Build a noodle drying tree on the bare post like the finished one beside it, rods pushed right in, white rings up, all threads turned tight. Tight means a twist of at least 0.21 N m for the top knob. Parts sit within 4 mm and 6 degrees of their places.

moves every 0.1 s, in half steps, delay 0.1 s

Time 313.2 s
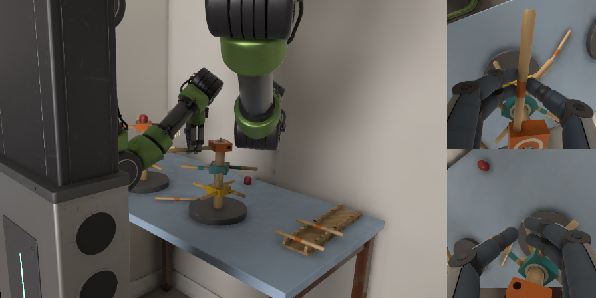C515 R523586591500594535553530420012t500485644i512514647m488514646e519548473 L476585562492599515461483590006t500512645i512489646m488489646e435579486

R541506503513460437500t500499501i500501500m500501500
R541506503513458437500
R541506503512458439500t500501500i500499500m500499500
R539508502511456438500 Li500509496
R539508502511456438500t500501500
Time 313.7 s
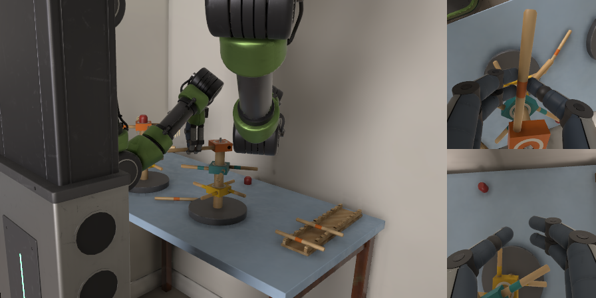C515 R533587593528583549582505443019t500481645i512517647m488517647e518550470 L476585562493599515461483590007t500513645i512489646m488489646e435579486

R537508503510456440500t500501500m500499500 Lm500508497
R535508502510456440500
R534508499507454441500
R532510498505454440500
R530508497505452440500
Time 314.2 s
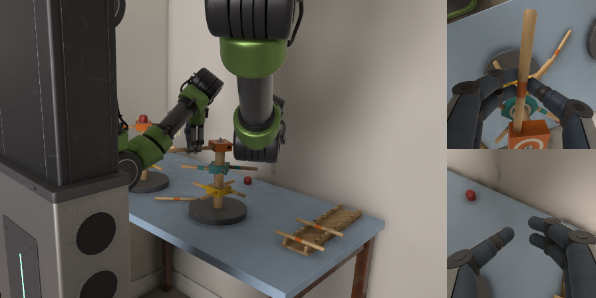C515 R541589594543562566590467472017t500483645i512516647m488516647e519554467 L476585562492599515461483590007t500513645i512489646m488489646e435579486

R527510495504452442500
R523510494504450442500
R521510493502450443500
R521512490502450443500
R520514487499450444500
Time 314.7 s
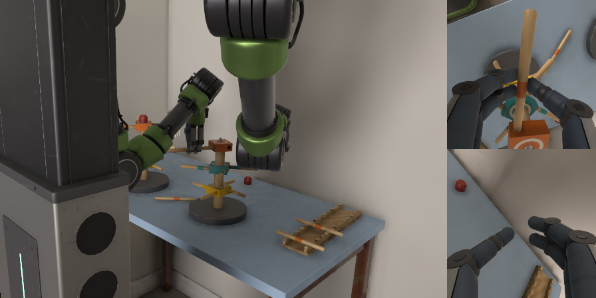C515 R547591594538541583572430502016t500483645i512516647m488516647e520557463 L476585562492599515461483590007t500513645i512489646m488489646e435579486

R519514485499450444500
R517514484498448445500
R514516480498448445500
R513518478495448446500
R514518476495446446500
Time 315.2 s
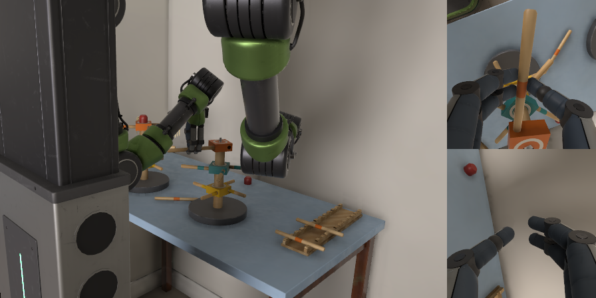C515 R550594592518530594532408523016t500483645i512516647m488516647e523559460 L476585562492599515461483590007t500513645i512489646m488489646e435579486

R513518473493446447500
R512520470493446447500
R512520468493446447500
R512522466492446449500
R516522463490444448500
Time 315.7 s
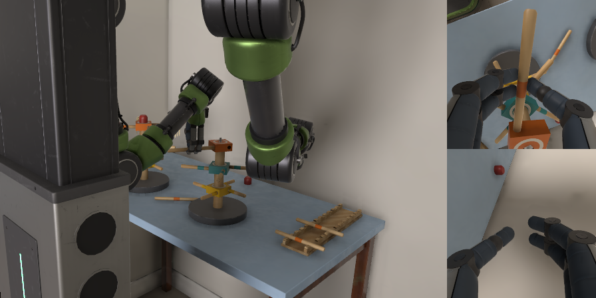C515 R552599586491532594482406530016t500483645i512516647m488516647e526560457 L476585562492599515461483590007t500513645i512489646m488489646e435579486

R514522462487444449500
R516522459487444449500
R516522459486444451500
R520522456486444453500
R520522454484444452500
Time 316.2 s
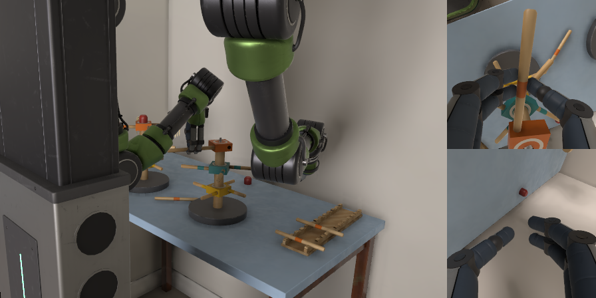C515 R555604578468548582437425520016t500483645i512516647m488516647e529560456 L476585562492599515461483590007t500513645i512489646m488489646e435579486

R521522453483444454500
R522524451483442454500
R525524450480442454500
R528526447480442454500
R529524445478442455500
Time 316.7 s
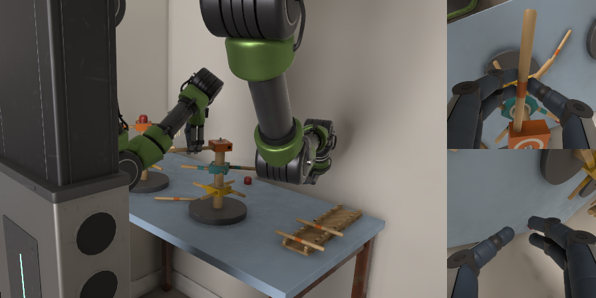C515 R560610567459571557412453494016t500483645i512516647m488516647e532560455 L476585562492599515461483590007t500513645i512489646m488489646e435579486

R531524446478442455500
R533524447477442457500
R536524446477442457500
R538524445476442459500
R540524446474442458500
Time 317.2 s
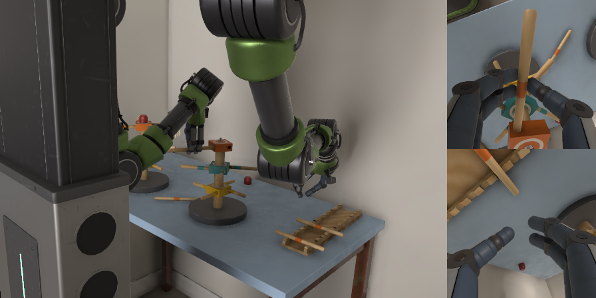C515 R567616555467591526411479460016t500483645i512516647m488516647e532560455 L476585562492599515461483590007t500513645i512489646m488489646e435579486

R540526451475444461500
R540528455476448463500
R534532463479456470500
R525534472485468477500
R513528482491480487500
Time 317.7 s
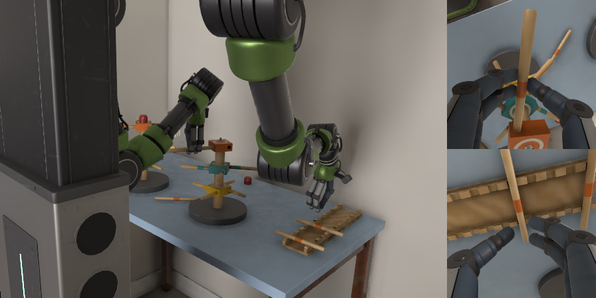C515 R576623545490599500430492429016t500483645i512516647m488516647e532560454 L476585562492599515461483590007t500513645i512489646m488489646e435579486

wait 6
R498498499
hold
hold
R500500500
hold
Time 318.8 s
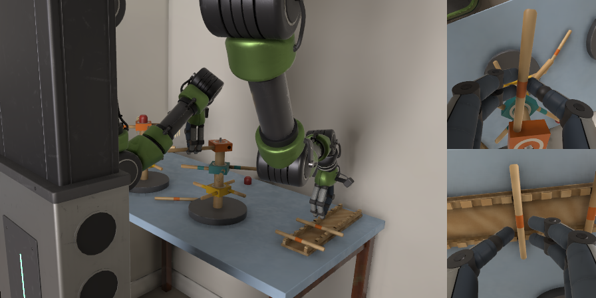C515 R578626543496600495436493424016t500483645i512516647m488516647e532561454 L476585562492599515461483590007t500513645i512489646m488489646e435579486

hold
R499508497
R500520496
R500530496
R502536496
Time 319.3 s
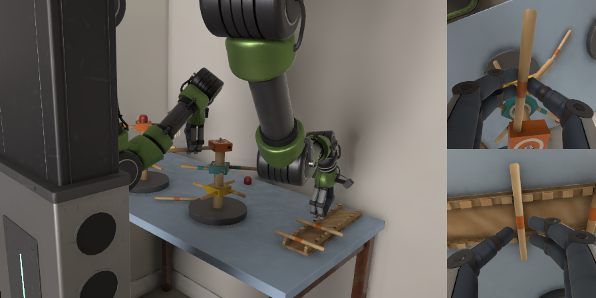C515 R578628543496600495436493424016t500483645i512516647m488516647e532560455 L476585562492599515461483590007t500513645i512489646m488489646e435579486

R502538496
R501538498i500499500
R501530498t500503499i500496499m500497499
R499520497t500502500i500498500m500498500
R499510497t500504499i500496499m500497499
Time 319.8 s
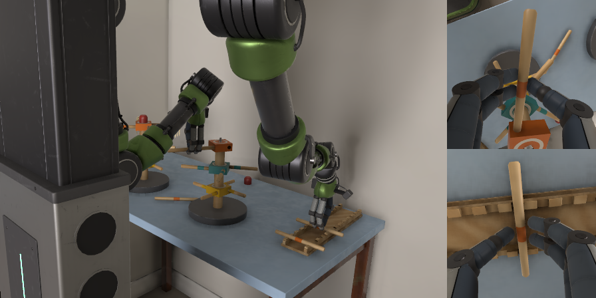C515 R578636543496600495436493424015t500483645i512516647m488516647e533559456 L476585562492599515461483590007t500513645i512489646m488489646e435579486

Rt500499500i500499500m500501500
Rt500500501i500501500m500501500
Rt500499501
Rt500504500i500495500m500496500
Rt500505500i500495500
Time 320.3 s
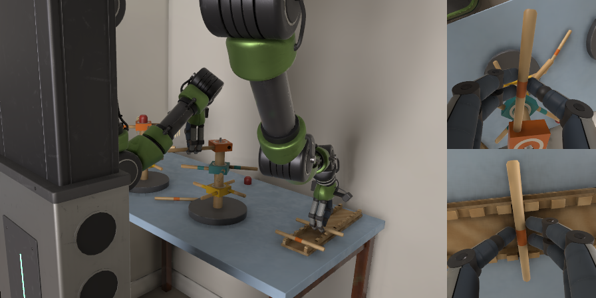C515 R578638543496600495436493424013t500484646i512514646m488515646e533559456 L476585562492599515461483590007t500513645i512489646m488489646e435579486

Rt500505500i500495500m500496500
Rt500502499i500498499m500499500
Rt500506496i500495497m500496498
Rt500510495i500491496m500493497
Rt500512494m500492496
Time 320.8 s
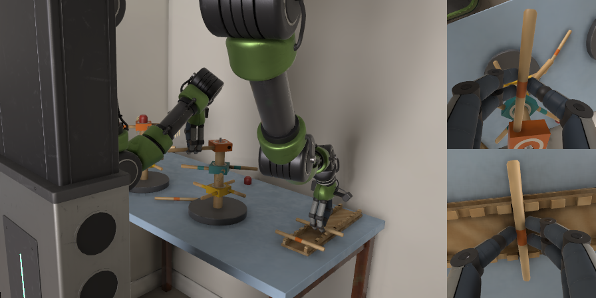C515 R578638543496600495436493424009t500487646i512512647m488512647e533559456 L476585562492599515461483590007t500513645i512489646m488489646e435579486

Rt500511496
hold
Ri500491496
hold
hold
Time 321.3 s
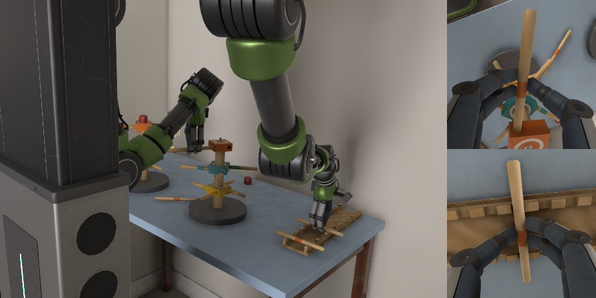C515 R578638543496600495436493424007t500488645i512512646m488512646e533559456 L476585562492599515461483590007t500513645i512489646m488489646e435579486

R499474497
R498450499500502500500
R492424507504512506500
R484416514510522516500
R473428527516536526500
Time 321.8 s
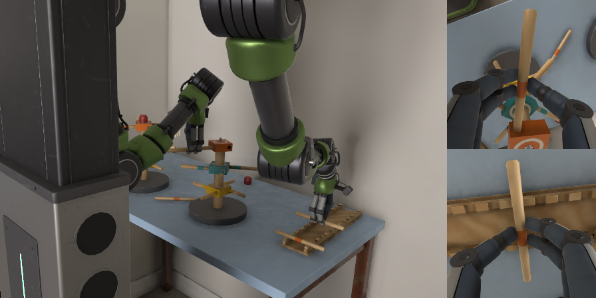C515 R578631543495600496434493425007t500488645i512511646m488512646e532560455 L476585562492599515461483590007t500513645i512489646m488489646e435579486

R464448536522548533500
R463462544525556539500
R462468546527558540500
R465470547526558542500
R468472551524558541500
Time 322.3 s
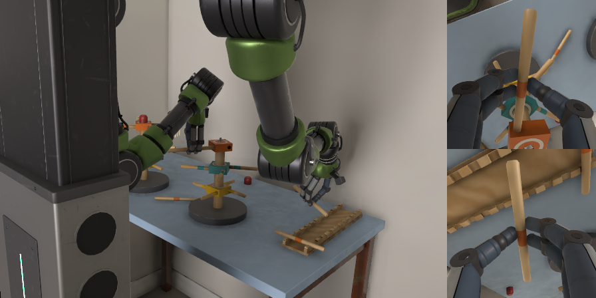C515 R570619552473595517415485450007t500488645i512511646m488512646e533560455 L476585562492599515461483590007t500513645i512489646m488489646e435579486

R470470552523558543500
R472470551522558542500
R475470550522558542500
R478470549521558544500
R478470549520558546500
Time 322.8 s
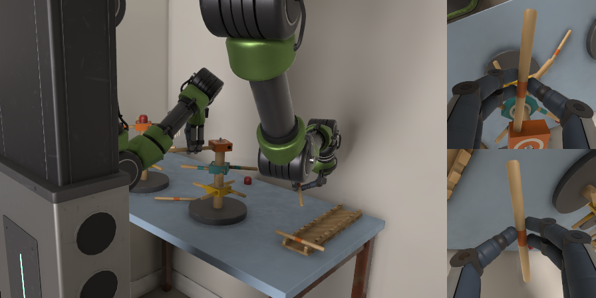C515 R563613564460578548409462486007t500488645i512511646m488512646e533559456 L476585562492599515461483590007t500513645i512489646m488489646e435579486

R479472547520556546500
R480472544517556546500
R483472543517556546500
R487472540514556547500
R488474538514556547500
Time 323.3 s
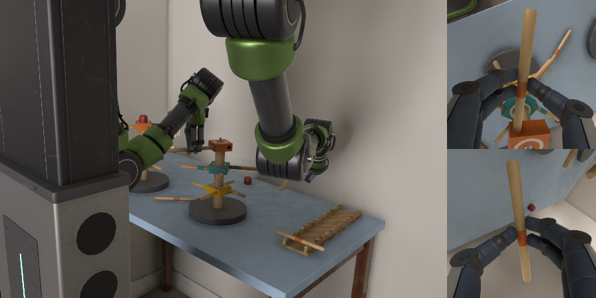C515 R559606575463556575427433515007t500488645i512511646m488512646e532559457 L476585562492599515461483590007t500513645i512489646m488489646e435579486

R488474537514556549500
R487474536512556548500
R490474533511556550500
R491474531511556550500
R492476530508554551500
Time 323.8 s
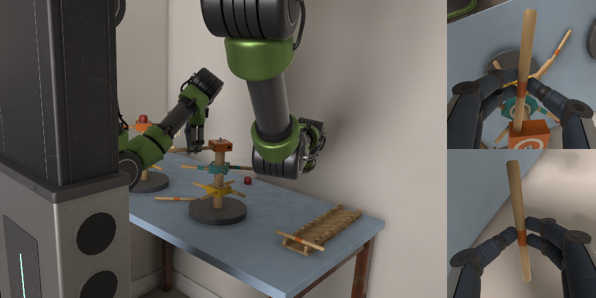C515 R557600585482537591467411530007t500488645i512511646m488512646e529558458 L476585562492599515461483590007t500513645i512489646m488489646e435579486

R493476528508554551500
R492476525507554553500
R491476522506554552500
R492476521505552554500
R491476518505552554500
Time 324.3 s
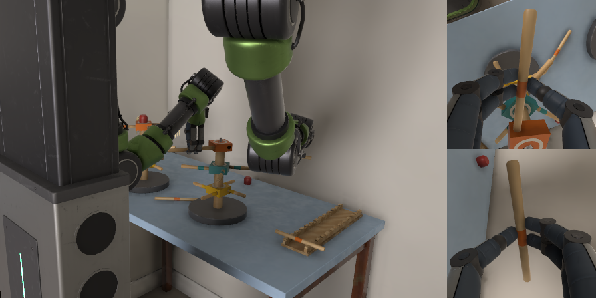C515 R555595591509530595516405528007t500488645i512511646m488512646e526557461 L476585562492599515461483590007t500513645i512489646m488489646e435579486

R490478515502552555500
R489478513502552555500
R488478512501550556500
R484478510501550556500
R483478507499550555500
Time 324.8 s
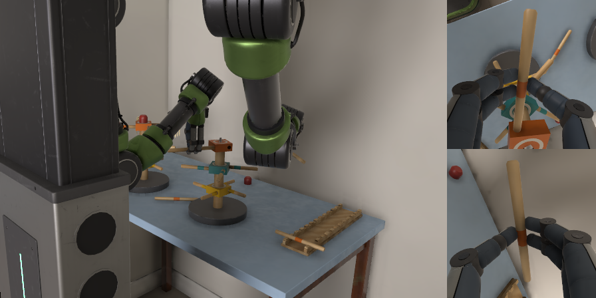C515 R554591595532537587561421511007t500488645i512511646m488512646e524554465 L476585562492599515461483590007t500513645i512489646m488489646e435579486

R482480505497548556500
R479478503497548556500
R479480501496548558500
R476480499496548558500
R474480498495546560500
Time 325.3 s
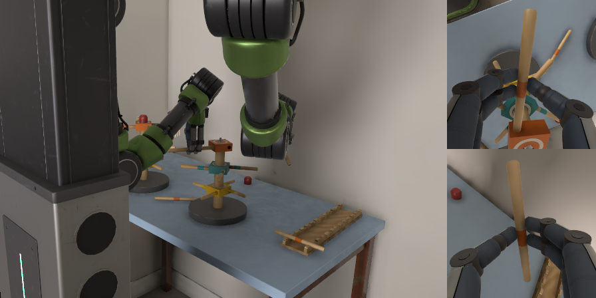C515 R550587596542555572587454484007t500488645i512511646m488512646e522551469 L476585562492599515461483590007t500513645i512489646m488489646e435579486

R473482496493546559500
R471482495490544560500
R470482494490544560500
R470484492490544560500
R469482491489544559500
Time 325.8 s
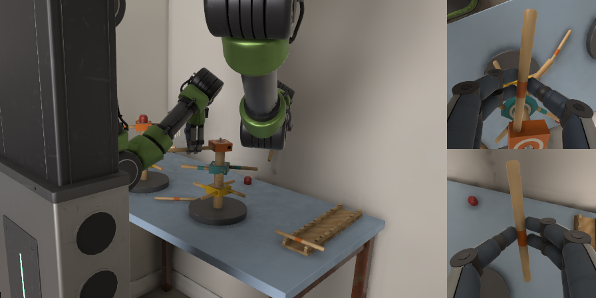C515 R544584596535577554588493454007t500488645i512511646m488512646e522546473 L476585562492599515461483590007t500513645i512489646m488489646e435579486

R467482490488542561500
R464480491488542561500
R463480493488542561500
R461480494487538558500
R458484495488534556500
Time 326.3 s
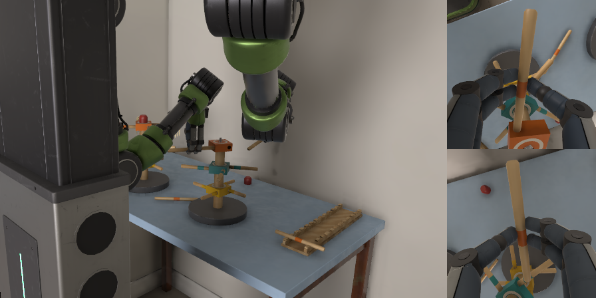C515 R536580594511592539565523427007t500488645i512511646m488512646e523543476 L476585562492599515461483590007t500513645i512489646m488489646e435579486

R460490496490528547500
R462498497491522536500
R472502497494514521500
R486500497
hold
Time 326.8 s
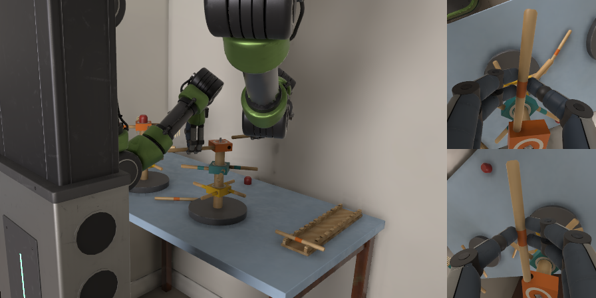C515 R527579594487594532539534414007t500488645i512511646m488512646e523541477 L476585562492599515461483590007t500513645i512489646m488489646e435579486

hold
hold
Lt500490496i500508497
hold
R502498496
R503498495
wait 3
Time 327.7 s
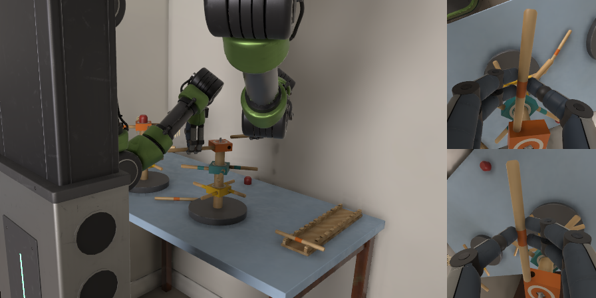C515 R526579594487594531537534414007t500488645i512511646m488512646e523542477 L476585562492599515461483590007t500513645i512489646m488489646e435579486

R497504496
R496512494
R495520493500502500500
R496522494
R495520493
R493518492501502503500
